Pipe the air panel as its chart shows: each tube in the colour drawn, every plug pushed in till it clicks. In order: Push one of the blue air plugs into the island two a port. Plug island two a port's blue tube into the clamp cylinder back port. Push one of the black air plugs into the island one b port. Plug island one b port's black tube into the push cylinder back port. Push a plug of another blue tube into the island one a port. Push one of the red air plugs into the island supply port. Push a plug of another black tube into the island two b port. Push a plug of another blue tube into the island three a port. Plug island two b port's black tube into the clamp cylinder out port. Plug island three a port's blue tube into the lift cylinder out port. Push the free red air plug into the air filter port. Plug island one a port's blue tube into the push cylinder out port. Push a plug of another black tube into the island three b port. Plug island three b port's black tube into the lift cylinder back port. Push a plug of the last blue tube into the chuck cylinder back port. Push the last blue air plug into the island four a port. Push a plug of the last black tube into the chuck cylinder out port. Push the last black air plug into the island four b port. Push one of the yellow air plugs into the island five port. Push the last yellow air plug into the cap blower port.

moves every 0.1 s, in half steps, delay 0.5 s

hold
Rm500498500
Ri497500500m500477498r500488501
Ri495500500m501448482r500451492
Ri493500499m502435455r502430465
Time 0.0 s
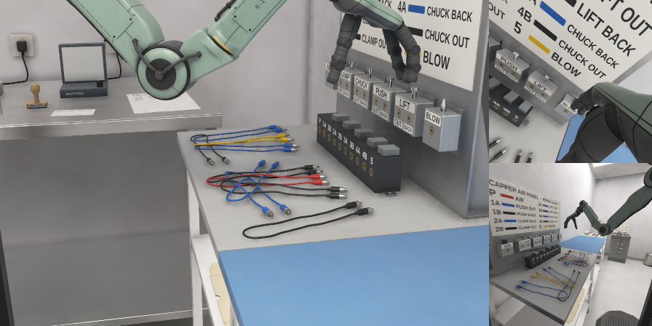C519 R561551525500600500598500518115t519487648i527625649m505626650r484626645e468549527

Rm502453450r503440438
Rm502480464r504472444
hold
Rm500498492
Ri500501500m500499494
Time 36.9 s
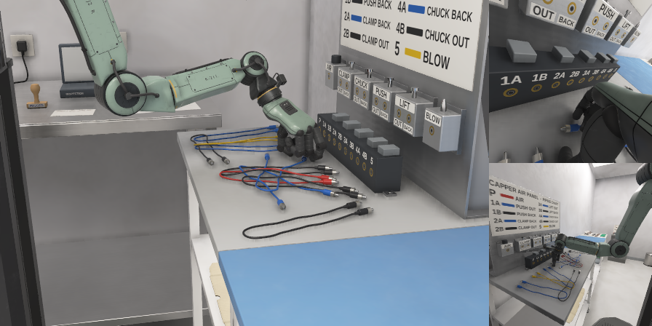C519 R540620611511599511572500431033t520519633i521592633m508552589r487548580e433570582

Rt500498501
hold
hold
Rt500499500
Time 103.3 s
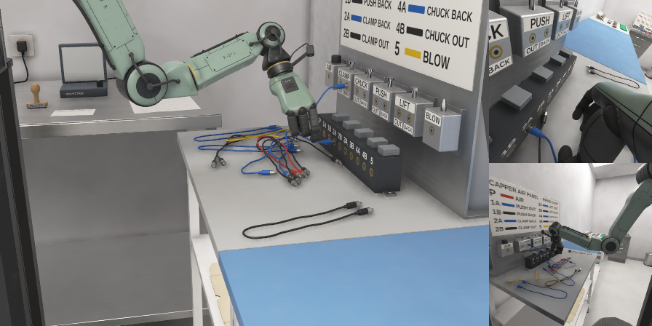C519 R544604606523596518523513403033t521520632i521592634m507552590r487548580e445566587

R516496475494502499500t503495501
R516498475493502501500
R517498476492502499500t499499500
R516496479
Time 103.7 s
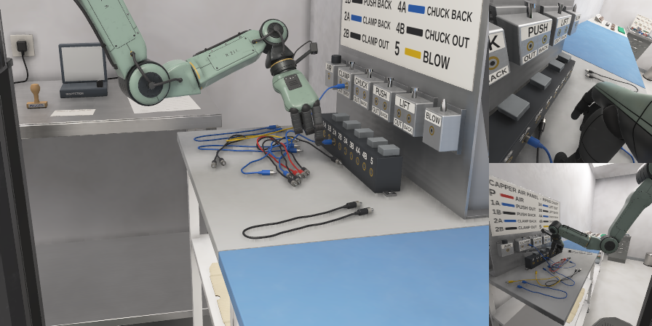C519 R546602603523596516522510403045t520512645i519601647m507552590r487548580e447565587

R515496477494502499500
R514498476494502499500t499500500
R515498477494502499500
R513498482494500499500
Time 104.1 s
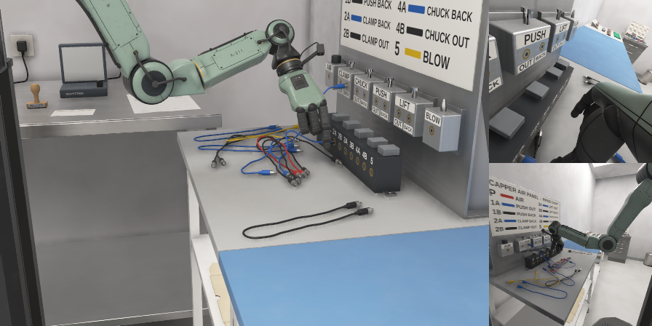C519 R549601597523597511520506402056t522504649i519608650m507552590r487548580e449564586

R510498487496500498500t500498500i500502500
R505502493t500494500i500506500
Rt500491500i500509500
R499504498t500490500i500510500
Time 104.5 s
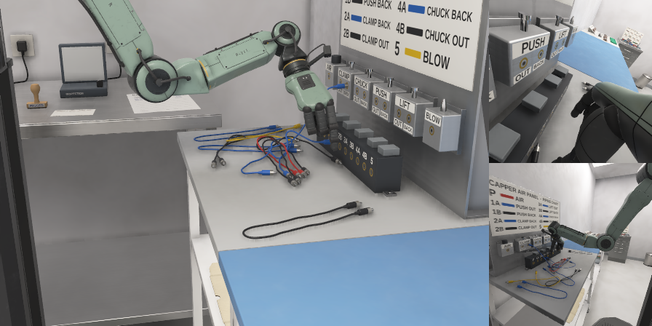C519 R553601592524597506519502402057t520504649i519608650m507552590r487548580e451563586

R499504498t500492500i500508500
R500504500
hold
R500502500
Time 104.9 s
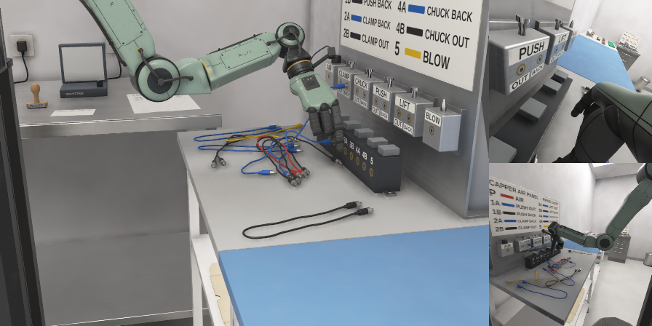C519 R555601589524597504519499402060t520502649i519610650m507552590r487548580e453563585

hold
R500500500498500501500
hold
hold
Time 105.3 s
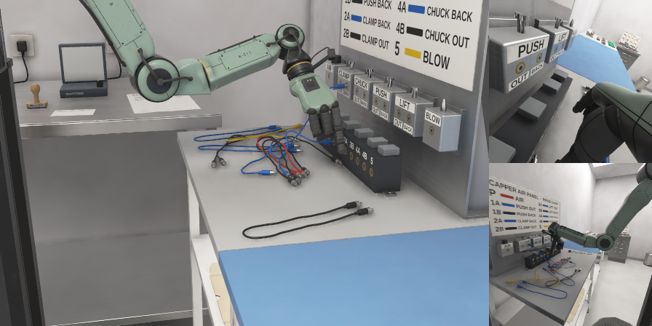C519 R555602589525597503519499402076t519491649i519620650m507552590r487548580e452563585

R514508504499502498500
R526518510496506498500
R527526511
R524532511497504500500
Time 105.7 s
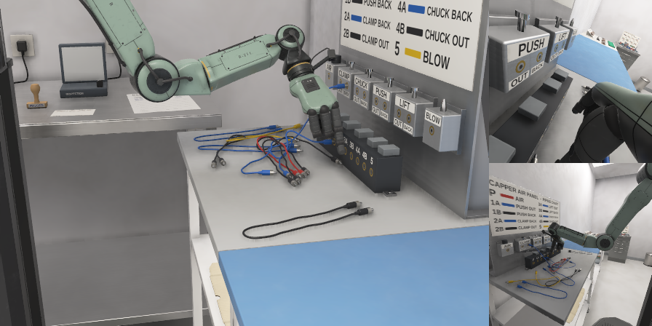C519 R555602589524597503519498402076t519491649i519619650m507552590r487548580e452563585

R515536509
R506534508
R502530506
R501526504
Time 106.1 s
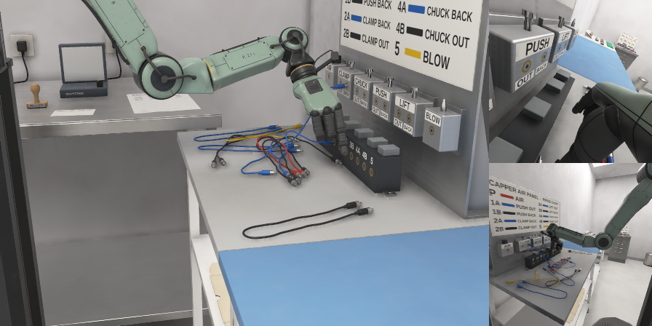C519 R558604590525597501517497401076t519491649i519619650m507552590r487548580e455561587

R501522502
R500516500
R497508500
R493502498
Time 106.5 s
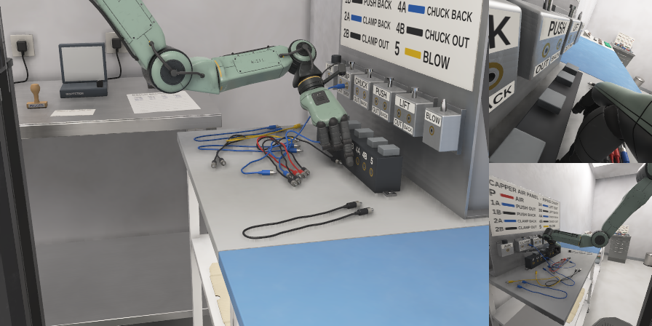C519 R562611592525597499515495401076t519491649i519619650m507552590r487548580e459558589

R485502494
R478502489t499503500i500501499
R476502486t499503501
R475502484t499507502i500497501m501500497r500500498
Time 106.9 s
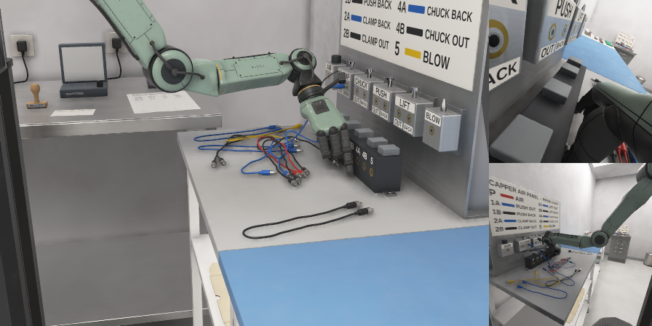C519 R562616592525597499515495401076t519490648i519619650m507552590r487548580e460558589

R475502482t499508502i500497501m501499496r500500496
R478502482t499508502
R479502484i500498500m500500496r500500496
R483504485m500500496r500500497
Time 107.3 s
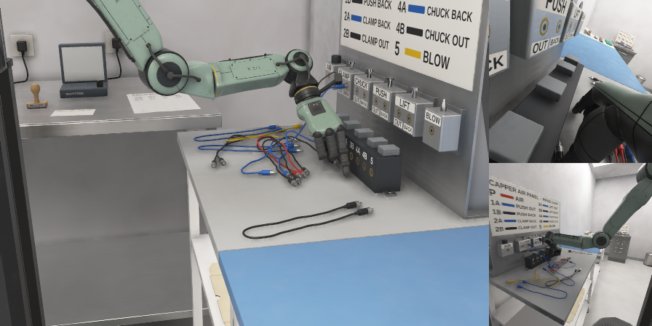C519 R559616591525597500515496401076t521490648i520618650m507552590r487548580e456560588

R490504490t498503500m500500496r500500497
Rt498504500m500500496r500501497
Rm500500496r500501497
Ri500499500m500500496r500501497
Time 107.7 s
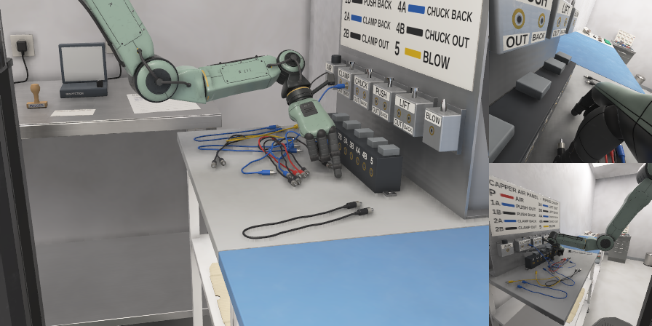C519 R554616587525597500515496401068t521496650i520614652m508552587r487549576e451563585

Rt498505500m500500497r500501497
Ri500499500m500501498
Rt498506500i500499500m500501498r500501498
Ri500498500m500502498r500502499
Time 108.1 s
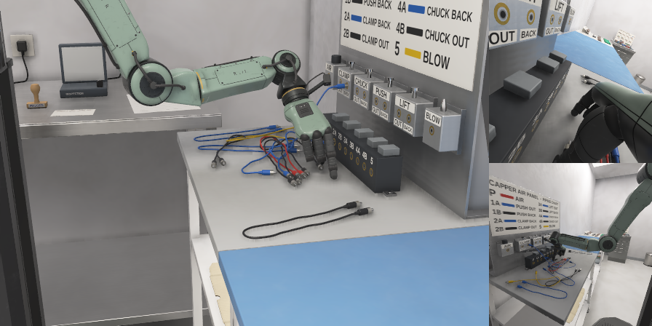C519 R552616586525597500515496401066t522497650i520612652m508552582r487549572e449565584

Rt498506501
Rt498506501i500498500
R500504497i500500499m500500501r500499500
R502504496i500499500r500499500
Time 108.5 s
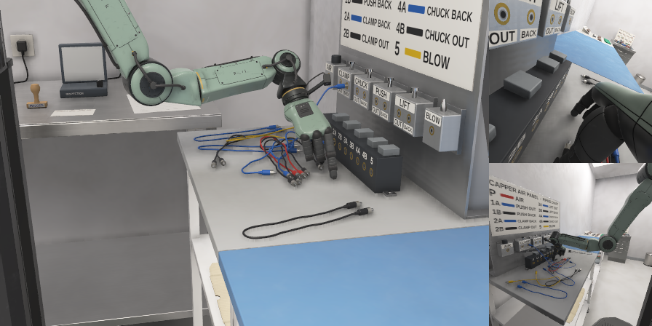C519 R552616586525597500515497401065t522497650i520611652m508552577r487550569e449565584

R503504495498502501500t498505500i500501500r500499501
R505504496498504501500t499506500i500499500
R505504496t499506500r500501500
hold
